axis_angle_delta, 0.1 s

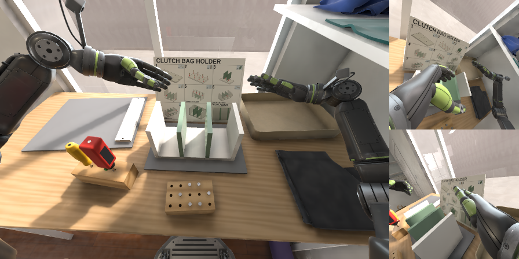R 523 -232 219, -20 84 -50, 91 35 22, 30, tips 57 103 74, 26 144 97, 5 153 102, -18 145 98, -40 123 85. L 464 91 327, -30 -90 -32, -92 18 36, 80, tips 15 0 125, 21 -94 125, 4 -94 126, -12 -95 121, -28 -96 107. Base. Head 0 47. Camera 102 0 524, 68 0 -73, 0 -100 0

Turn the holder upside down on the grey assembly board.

right position: 0.0 -0.2 -0.1; gripper: 3.0; thumb: -0.3 0.1 0.0; index: 0.0 -0.1 0.0; middle: 0.0 0.0 0.0; ring: 0.0 0.0 0.0
left position: 0.0 -0.3 0.0; gripper: 8.0; thumb: 0.0 0.0 0.0; index: 0.0 0.0 0.0; middle: 0.0 0.0 0.0; ring: 0.0 0.0 0.0; little: 0.0 0.0 0.0
base: -0.1 0.8 -0.7
head: -0.1 -0.1
